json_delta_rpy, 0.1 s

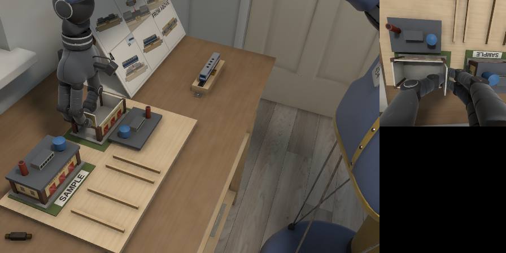R 808 12 86, 2 7 -100, 32 94 8, 0, tips 0 -6 176, 15 14 178, -15 14 178. Camera 562 670 667, 0 -74 -67, -100 -6 6

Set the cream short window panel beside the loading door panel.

{"arm": {"position": {"x": -0.2, "y": -0.6, "z": -6.2}}}
